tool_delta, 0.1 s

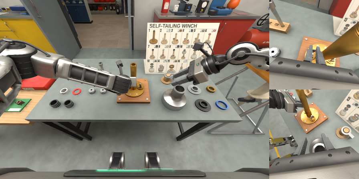R 193 296 311, -58 77 27, 43 0 90, 49. L -48 377 389, 0 64 77, 100 0 -1, 12. Base. Head 0 50. Camera 471, 0 77 64, 100 0 0

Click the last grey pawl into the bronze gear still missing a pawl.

R500500500 L495500505500500500488 B500500500
